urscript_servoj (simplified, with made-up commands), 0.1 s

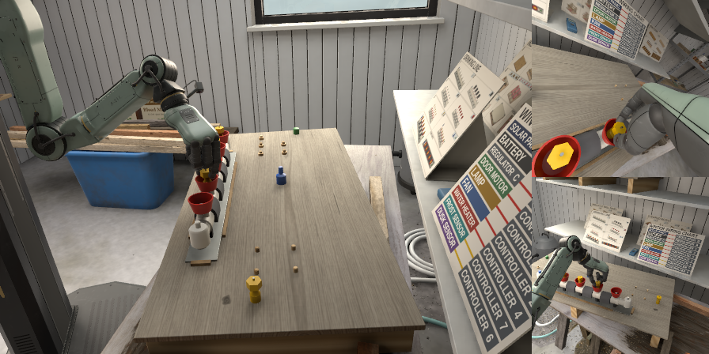R joints 16 -6 129 -26 -95 39, 446 -181 848, 0 1 -100, 45 -89 -1, 7, tips 12 37 148, 22 73 149, 8 53 81, -14 49 72. Torso joints 620. Base. Camera 395 -1098 1264, 19 88 -44, 97 -24 -7
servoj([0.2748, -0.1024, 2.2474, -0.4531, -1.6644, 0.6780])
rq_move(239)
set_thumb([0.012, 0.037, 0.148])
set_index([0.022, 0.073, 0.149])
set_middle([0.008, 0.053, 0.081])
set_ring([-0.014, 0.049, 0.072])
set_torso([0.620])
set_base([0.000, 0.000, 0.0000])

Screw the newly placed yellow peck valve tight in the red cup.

servoj([0.2288, -0.0680, 2.2159, -0.5494, -1.7567, 0.8200])
rq_move(255)
set_thumb([0.024, 0.061, 0.140])
set_index([0.025, 0.052, 0.141])
set_middle([0.008, 0.053, 0.077])
set_ring([-0.014, 0.050, 0.069])
set_base([0.000, 0.000, -0.0003])
